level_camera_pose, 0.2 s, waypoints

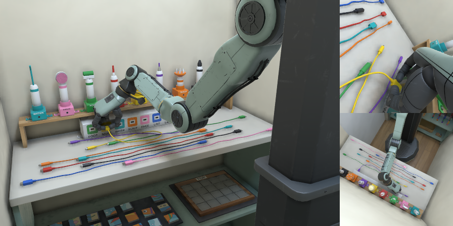R -274 493 1149, -15 95 26, -89 -2 -46, 3, tips 26 40 129, 24 71 130, 8 54 76, -13 52 67. Base. Camera 533, -1 35 94, 100 2 0
R432623537485595526411498454003t500500500i500500500m500500500r500500500 B500500500

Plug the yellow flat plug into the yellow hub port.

R431623540483594528412498453000t501524487i505478485
